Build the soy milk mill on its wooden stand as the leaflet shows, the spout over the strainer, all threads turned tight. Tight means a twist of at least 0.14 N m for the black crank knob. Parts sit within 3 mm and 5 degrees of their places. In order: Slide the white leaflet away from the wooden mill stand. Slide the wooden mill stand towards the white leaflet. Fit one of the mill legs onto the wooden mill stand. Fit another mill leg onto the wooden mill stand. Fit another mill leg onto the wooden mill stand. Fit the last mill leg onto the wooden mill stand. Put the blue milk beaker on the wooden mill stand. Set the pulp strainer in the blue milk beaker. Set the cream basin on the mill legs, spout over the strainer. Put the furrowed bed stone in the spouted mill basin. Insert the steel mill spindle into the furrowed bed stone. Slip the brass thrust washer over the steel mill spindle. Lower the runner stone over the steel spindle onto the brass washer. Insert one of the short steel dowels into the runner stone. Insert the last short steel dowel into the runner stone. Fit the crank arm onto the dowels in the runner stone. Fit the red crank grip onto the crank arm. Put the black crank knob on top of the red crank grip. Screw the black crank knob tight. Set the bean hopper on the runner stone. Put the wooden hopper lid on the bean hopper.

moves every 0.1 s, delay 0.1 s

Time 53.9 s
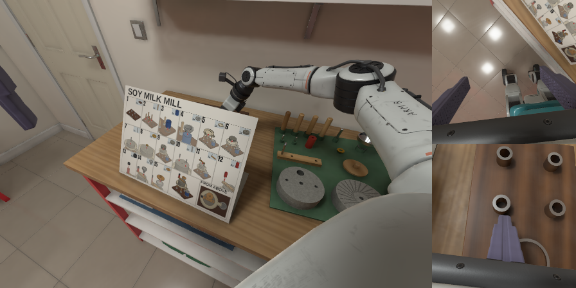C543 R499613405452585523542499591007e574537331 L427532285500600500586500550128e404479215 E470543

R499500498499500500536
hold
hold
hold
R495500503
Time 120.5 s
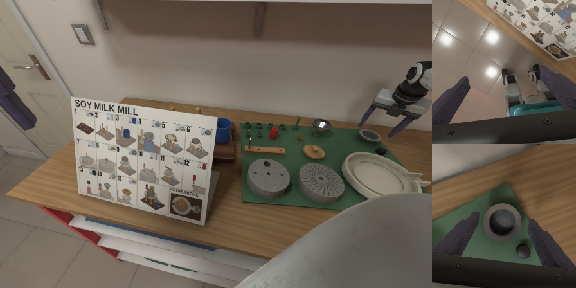C543 R663608388522594526575500433089e618538302 L427532285500600500586500550128e404479214 E470543

hold
R499502500
R499511501
R499520501
R499522501
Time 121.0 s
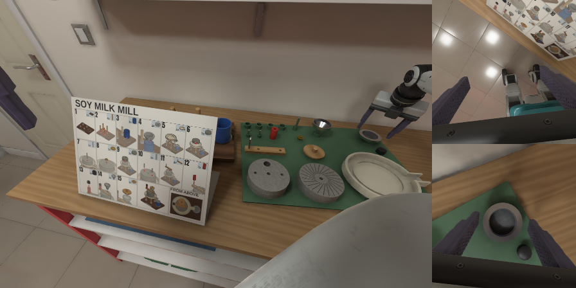C543 R662613388523594526575500433089e617539303 L427532285500600500586500550128e404479215 E470543

R500519501
R500511500
hold
hold
R500499500500500500460
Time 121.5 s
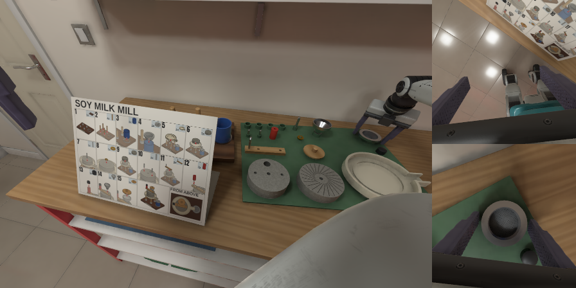C543 R662618388523594526575500433089e616540304 L427532285500600500586500550128e404479215 E470543

R500500500500500500460
R500500500500500500460
hold
R500500500500500500460
R500500500500500500490
R500500500500500500490
R500500500500500500490
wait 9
R499486500
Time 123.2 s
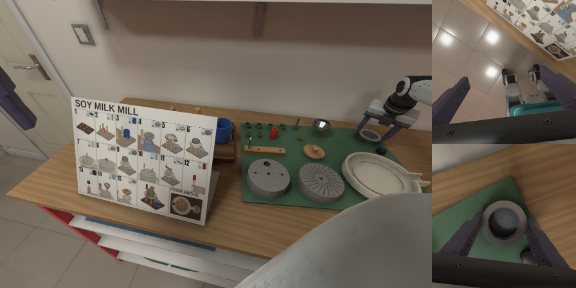C543 R662618388523594526575500433076e616540304 L427532285500600500586500550128e404479215 E470543

R495472500500498500500
R484463500500496501500
R471462500500494500500
R460468500500493500500
R452478500500491500500
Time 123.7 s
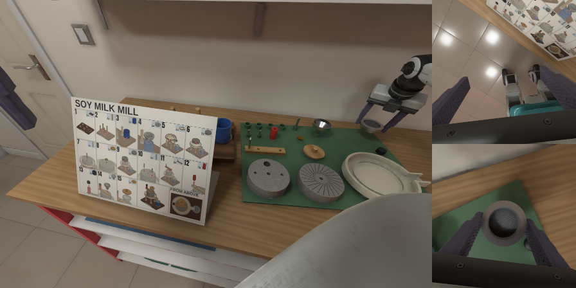C543 R651600388521594528580500440076e622537296 L427532285500600500586500550128e404479215 E470543

R448487499499490500500
R446492499499489501500
R444495499500489501500
R444497499500489501500
R444498499499489501500
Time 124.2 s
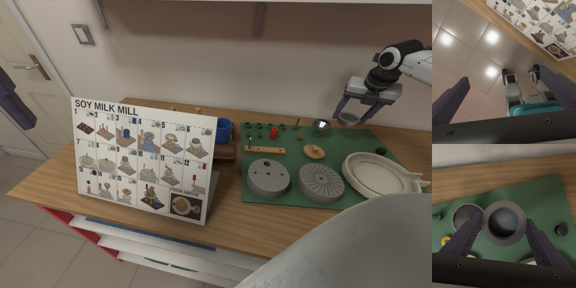C543 R622595388515594532590500457076e624536292 L427532285500600500586500550128e404479215 E470543

R443497500499489501500
R444497499500490501500
R445497499500490501500
R445497499499489500500
R445497499499489500500
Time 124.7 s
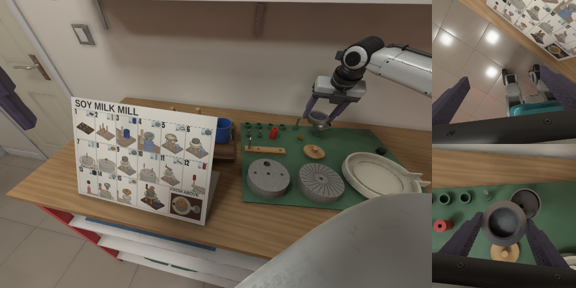C543 R591593387509594533597500475076e620536298 L427532285500600500586500550128e404479215 E470543

R445496499500489501500
R445496499500489501500
R445496498500490500500e483496520 Le500500500
R445496499500490500500e481494521
R445495500500489501500
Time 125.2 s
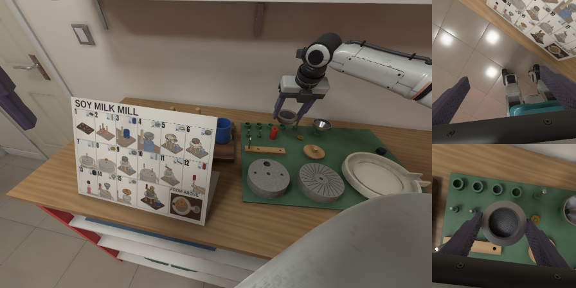C543 R564591386503594534600500493076e614536307 L427532285500600500586500550128e404479214 E470543

R445497498500489501500
R445496499500489500500
R445496499500489500500
R445496499500490501500
R446497498500490501500e470495518
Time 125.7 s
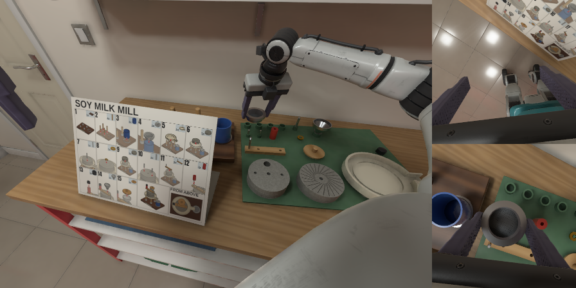C543 R531589385495594534599500515076e597534321 L427532285500600500586500550128e404479214 E470543

R447497498500490500500e468494517
R449498499501490500500e466496516
R459505499501492501500
R473510499500494501500
R488507500
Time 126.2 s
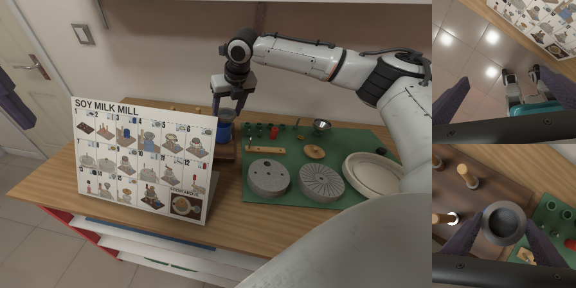C543 R507591385489594532595500531076e581533328 L427532285500600500586500550128e404479214 E470543

R496502500
hold
hold
hold
R501502500
R501505499
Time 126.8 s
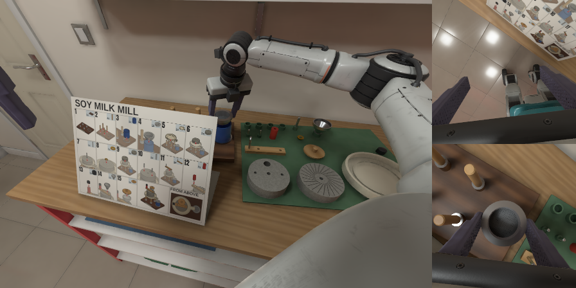C543 R506591385489594532595501531076e581533329 L427532285500600500586500550128e404479214 E470543

R501506499501500500500
R501505500
R500505500
R500506500
R500506500
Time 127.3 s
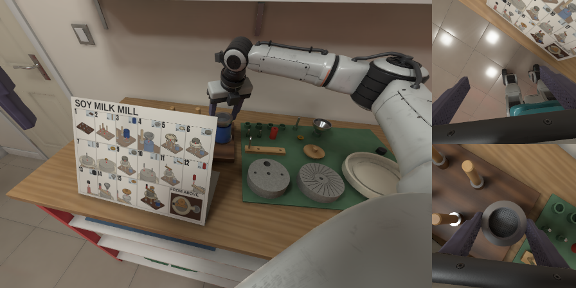C543 R507594384489594533595501531076e581535328 L427532285500600500586500550128e404479215 E470543

R500505500
R500505500
R500505500
R500506500
R500505500
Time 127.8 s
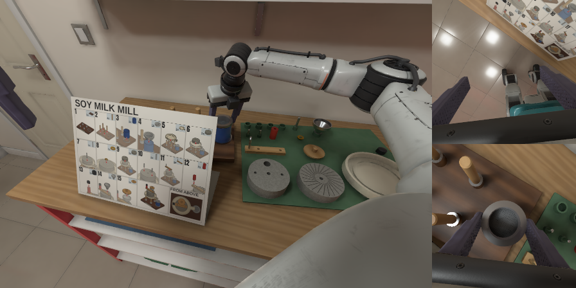C543 R507597384489594533595501531076e581536328 L427532285500600500586500550128e404479214 E470543

R500503500
hold
R500503500
hold
R500500500500500500500
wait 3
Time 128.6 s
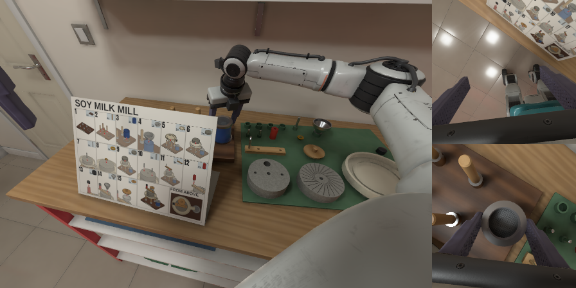C543 R507598384489594533595500531076e581536328 L427532285500600500586500550128e404479215 E470543

R500500501500500500514
hold
hold
hold
hold
hold
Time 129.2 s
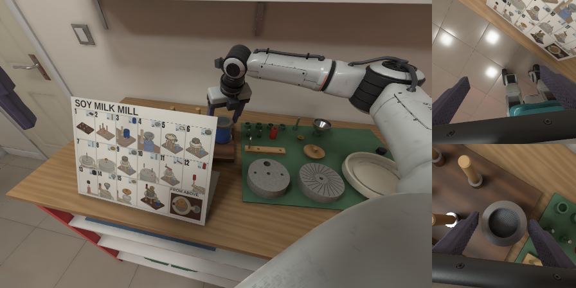C543 R507598385489594533595500531090e581536328 L427532285500600500586500550128e404479215 E470543

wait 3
R500500499e500490500 Le500500501
Re499483500
Re499480499
Re497479499
Re496480499
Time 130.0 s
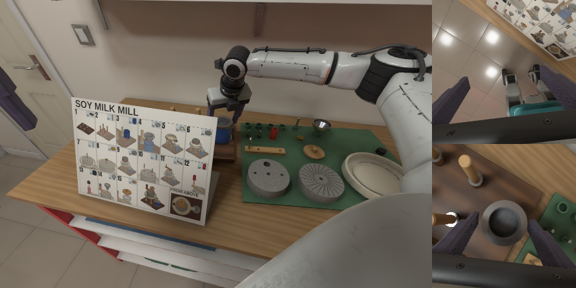C543 R507598384489594533595500531090e581528328 L427532285500600500586500550128e404479215 E470543

Re497480498
R500500500e495480498
Re493479498
Re493479497
hold
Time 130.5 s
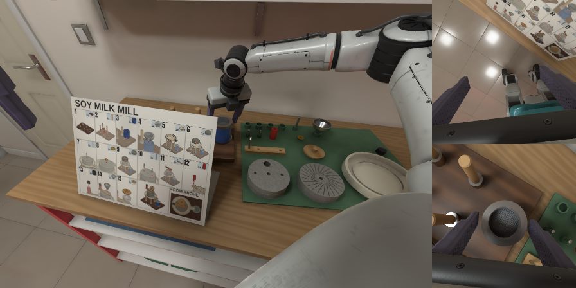C543 R506598384489594533595500531090e578517327 L427532285500600500586500550128e404479215 E470543

Re497494499
hold
hold
R501491500499500500500e504501499
R504483498499499500503e507503499
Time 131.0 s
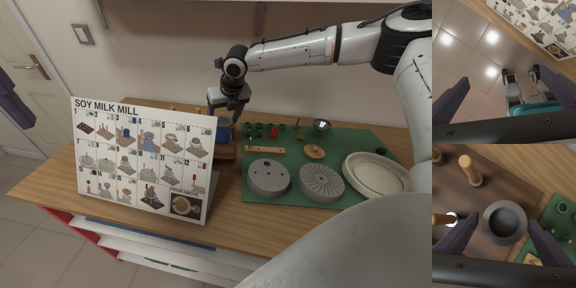C543 R507596384489594533595500531090e578515326 L427532285500600500586500550128e404479215 E470543

R514482493498498499500e517502495
R525485487497497499508
R534489482496497499500
R538493479495496498510
R539496479495495498500
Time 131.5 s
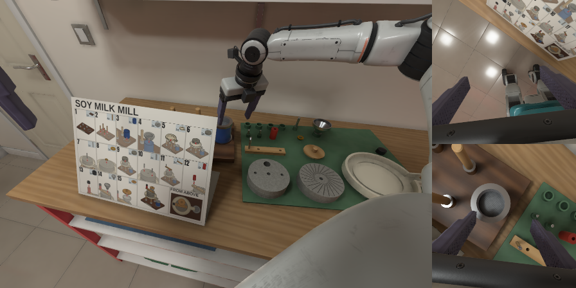C543 R521589377489596527593500537100e593518321 L427532285500600500586500550128e404479215 E470543

R537499480495496498500
R528505484496497498500
R518509490497498498500
R509508496
R503503499
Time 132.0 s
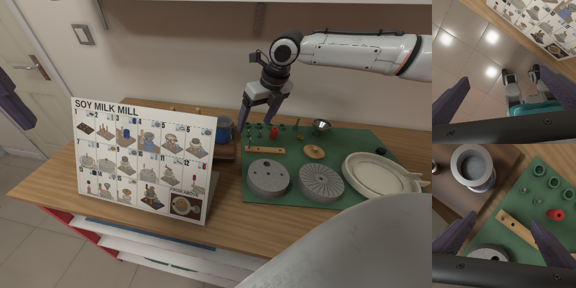C543 R534591370490597521591500541100e603522315 L427532285500600500586500550128e404479215 E470543

hold
hold
B500500499
B500500491
B500500477
R501500500 B500500461
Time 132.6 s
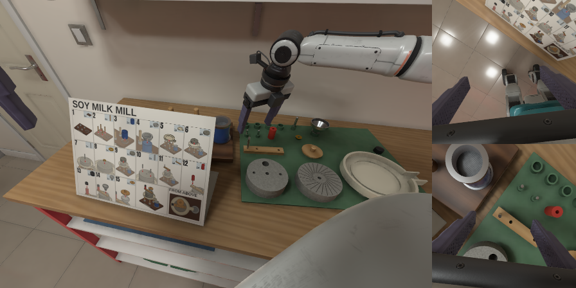C543 R534591370491597521591500541100e603522316 L427532285500600500586500550128e404479214 E470543

R502501500 L502500501 B500500447
B500500438
R501500500 B500500433
B500500431
B500500434
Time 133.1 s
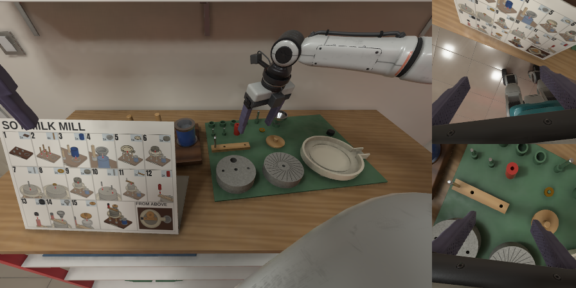C543 R534591370490597521591500541100e604523315 L427532285500600500586500550128e404479215 E470543

B500500442
B500500454
B500500469
B500500485
R498500500 L498500499
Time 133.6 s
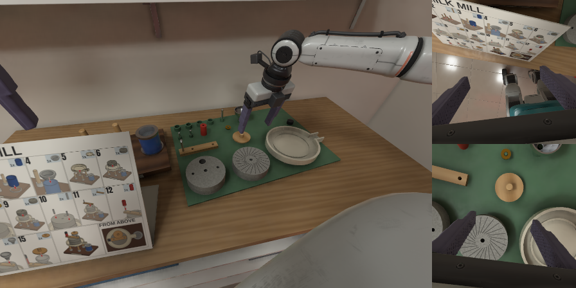C543 R534591370490597521591501541100e604523315 L427532285500600500586501550128e404479215 E470543

hold
hold
hold
R510497501498499499500
R522495501497497499500
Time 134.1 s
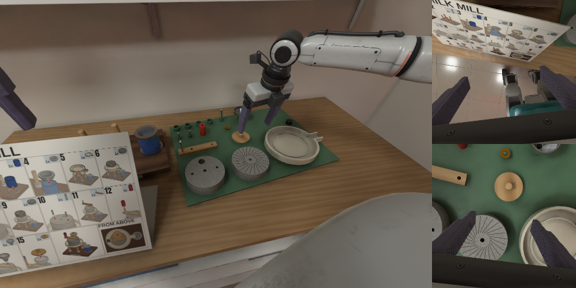C543 R534591370491597520591500542100e603522315 L427532285500600500586500550128e404479215 E470543

R534500502495495498500
R544508503494494497500
R549513504493493496500
R550515504493493495500
R549516503493493495500
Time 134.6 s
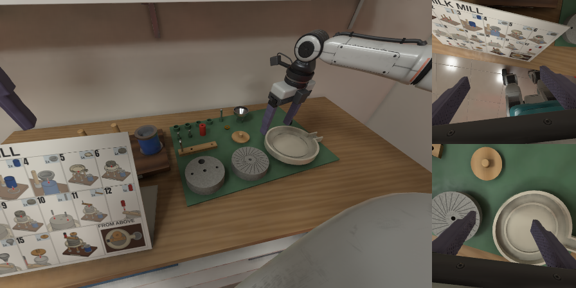C543 R559595372495600508585501552100e611528309 L427532285500600500586500550128e404479214 E470543

R546517503494494495500
R535518503496495496500
R521517502498497497500
R510510501499499499500
hold
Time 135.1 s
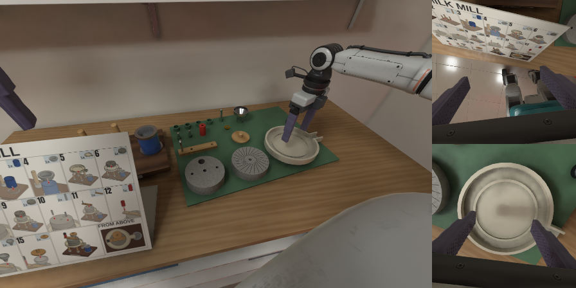C543 R575603373499600500581501559100e612531308 L427532285500600500586500550128e404479214 E470543

hold
R500500500500500499500
hold
R500502500
R499509501500503500500
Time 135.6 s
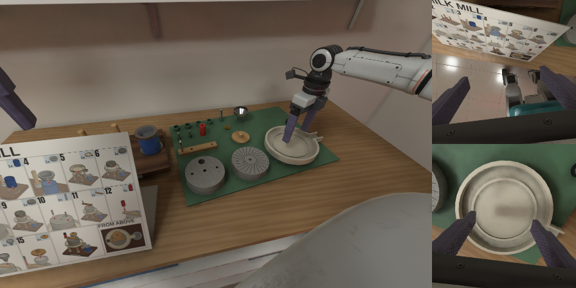C543 R575604373500600500581500559100e612531308 L427532285500600500586500550128e404479215 E470543

R498517502500505500500
R498520502500505500500
R499519501500504500500
R499517500
R499514500501501501523
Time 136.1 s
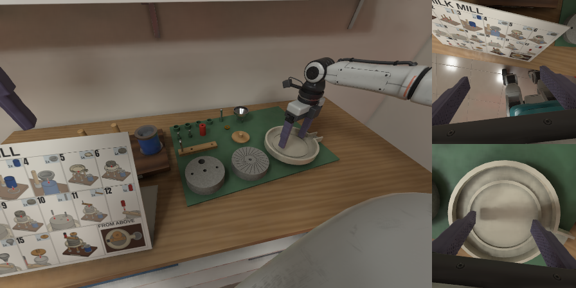C543 R574613374500600499585500553100e611532310 L427532285500600500586500550128e404479215 E470543

R500509500
R501504500500500500500
hold
hold
hold
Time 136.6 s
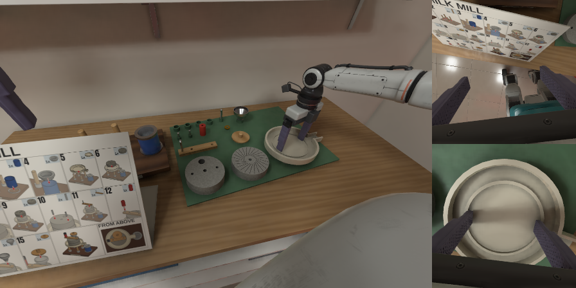C543 R574616374500600500585500552112e611533310 L427532285500600500586500550128e404479215 E470543

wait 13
R499497500
R500494500
R499490500
R499487500
R499489500
hold
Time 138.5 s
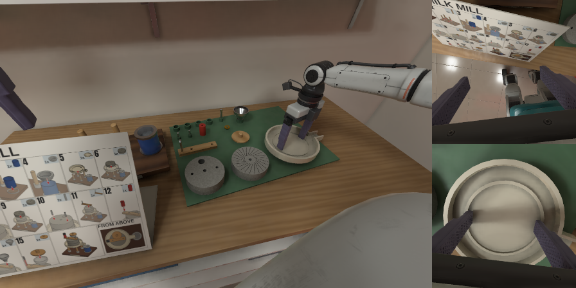C543 R574613373500600500585500552112e611532309 L427532285500600500586500550128e404479214 E470543

hold
hold
hold
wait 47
R499484497
R499470493
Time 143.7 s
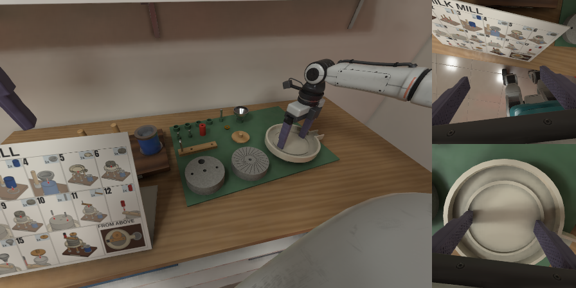C543 R574612373500600500585500552112e611532309 L427532285500600500586500550128e404479214 E470543

R498460489
R498457485
R497455484
R496455483
R496456483
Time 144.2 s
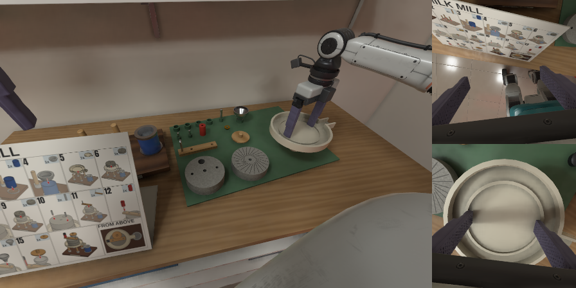C543 R573589366500600500585500552112e615532304 L427532285500600500586500550128e404479214 E470543

R497459483
R498470485
R498481488
R499490493
R499495497
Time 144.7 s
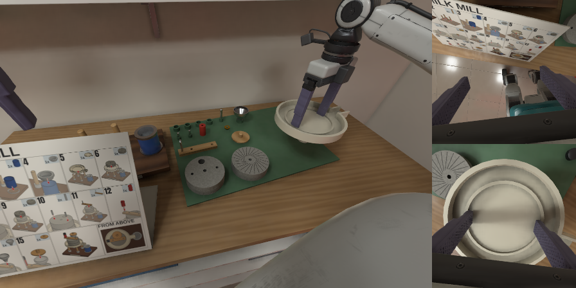C543 R572576359500600500585500552112e617531303 L427532285500600500586500550128e404479214 E470543

hold
hold
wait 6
B500500502
B500500504
B500500505
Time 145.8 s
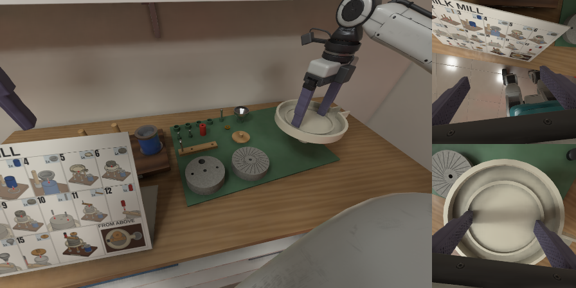C543 R572576359500600500585500552112e617531303 L426532285500600500586500550128e404479214 E470543

B500500507
B500500509
B500500511
B500500513
B500500514
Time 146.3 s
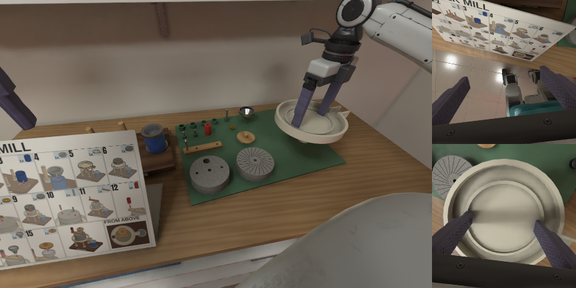C543 R572576359500600500585500552112e617531302 L427532285500600500586500550128e404479215 E470543

B500500515
B500500516
B500500517
B500500517
B500500517
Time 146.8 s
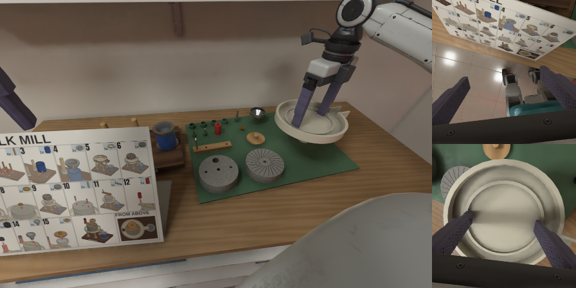C543 R572576359500600500585500552112e617531303 L427532285500600500586500550128e404479214 E470543

B500500517
B500500516
B500500516
B500500515
B500500513
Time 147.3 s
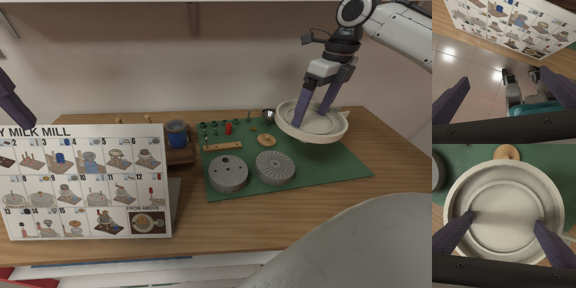C543 R572576359500600500585500552112e617531303 L427532285500600500586500550128e404479214 E470543

B500500512
B500500510
B500500509
B500500507
B500500505
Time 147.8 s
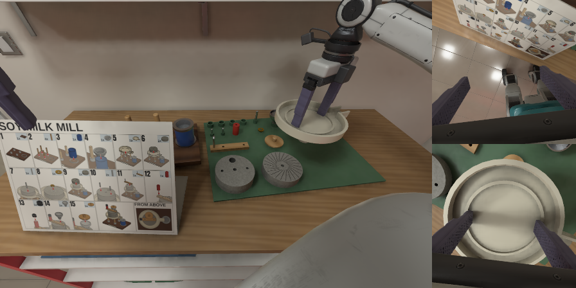C543 R572576359500600500585500552112e617531303 L427532285500600500586500550128e404479214 E470543

hold
hold
B500500502
B500500504
B500500506
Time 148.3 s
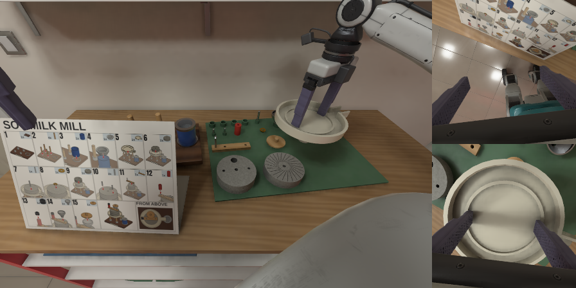C543 R572576359500600500585500552112e617531303 L427532285500600500586500550128e404479214 E470543

B500500508
B500500510
B500500512
B500500514
B500500515
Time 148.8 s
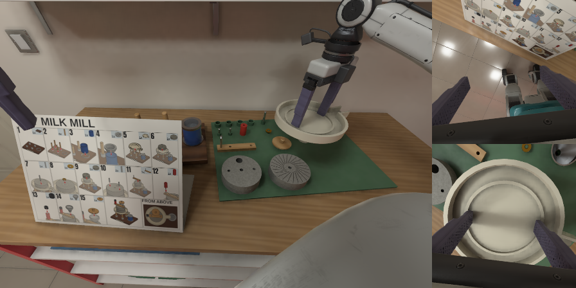C543 R572576359500600500585500552112e617531302 L427532285500600500586500550128e404479215 E470543

B500500515
B500500516
B500500517
B500500517
B500500517
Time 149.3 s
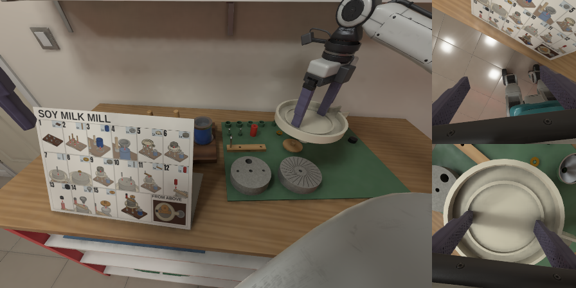C543 R572576359500600500585500552112e617531303 L427532285500600500586500550128e404479214 E470543

B500500517
B500500516
B500500515
B500500514
B500500513
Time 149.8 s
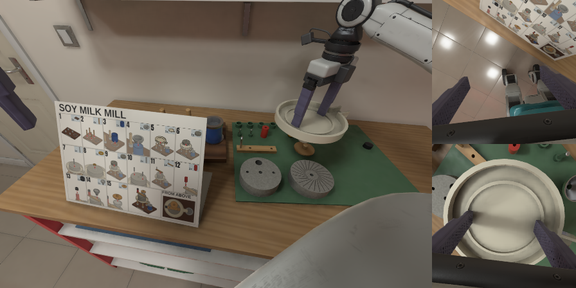C543 R572576359500600500585500552112e617531303 L427532285500600500586500550128e404479214 E470543

B500500511
B500500510
B500500508
B500500506
B500500503
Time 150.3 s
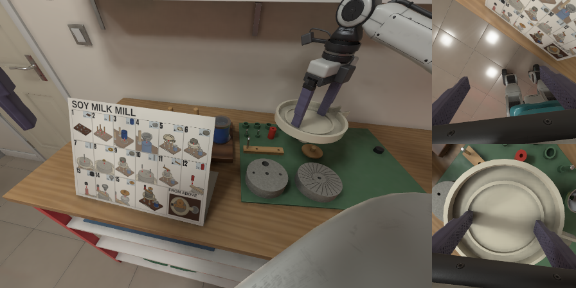C543 R572576359500600500585500552112e617531303 L427532285500600500586500550128e404479214 E470543

hold
B500500501
B500500503
B500500505
B500500507
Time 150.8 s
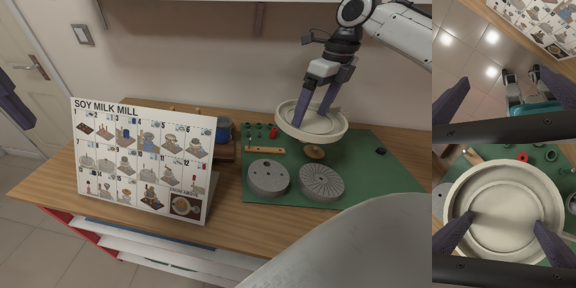C543 R572576359500600500585500552112e617531303 L427532285500600500586500550128e404479214 E470543

B500500509
B500500511
B500500513
B500500514
B500500515
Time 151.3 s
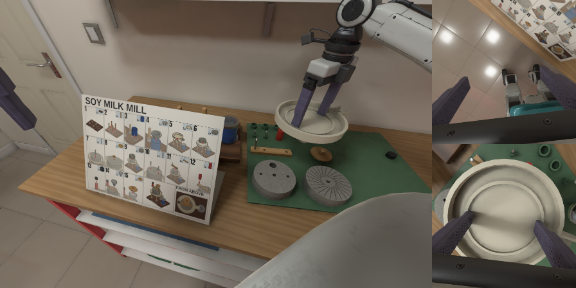C543 R572576359500600500585500552112e617531303 L427532285500600500586500550128e404479214 E470543

B500500516
B500500516
B500500517
B500500517
B500500517
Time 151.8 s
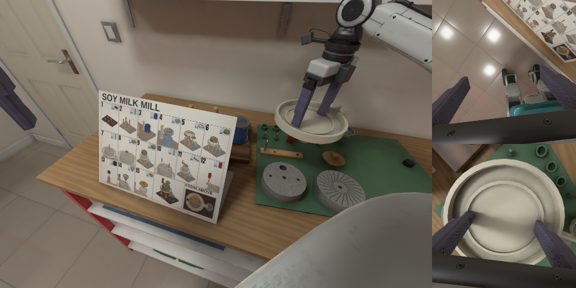C543 R572576359500600500585500552112e617531303 L427532285500600500586500550128e404479214 E470543

B500500516
B500500516
B500500515
B500500514
B500500512
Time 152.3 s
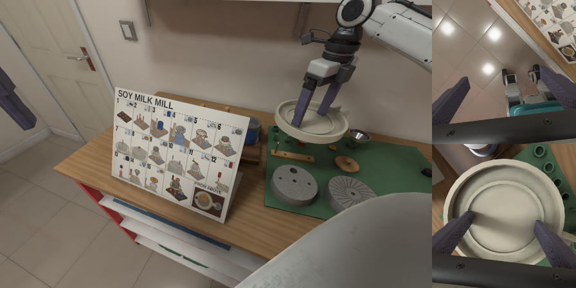C543 R572576359500600500585500552112e617531303 L427532285500600500586500550128e404479214 E470543

B500500511
B500500509
B500500507
B500500505
hold
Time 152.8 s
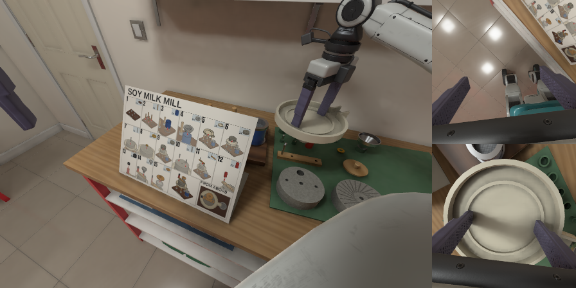C543 R572576359500600500585500552112e617531303 L427532285500600500586500550128e404479214 E470543

hold
B500500502
B500500504
B500500506
B500500508
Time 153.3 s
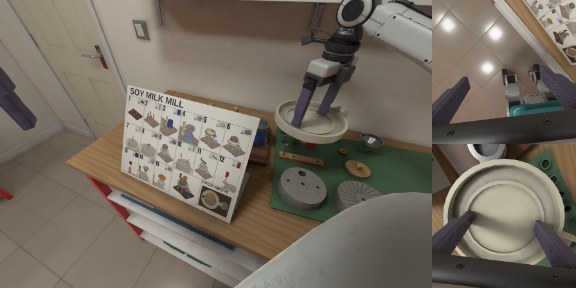C543 R572576359500600500585500552112e617531303 L427532285500600500586500550128e404479214 E470543

B500500510
B500500511
B500500513
B500500514
B500500515
